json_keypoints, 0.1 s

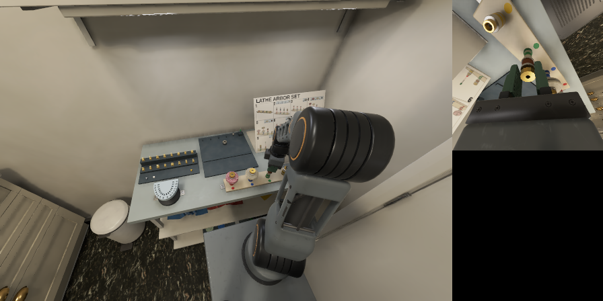R 358 -156 102, 0 0 -100, -87 50 0, 26. Base. Camera 17 147 664, 65 -16 -75, -24 -97 0
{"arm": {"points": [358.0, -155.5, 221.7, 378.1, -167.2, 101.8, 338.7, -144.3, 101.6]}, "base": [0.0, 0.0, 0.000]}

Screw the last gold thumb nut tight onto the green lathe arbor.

{"arm": {"points": [355.5, -153.6, 220.7, 361.2, -162.6, 100.7, 350.3, -145.4, 100.6]}}
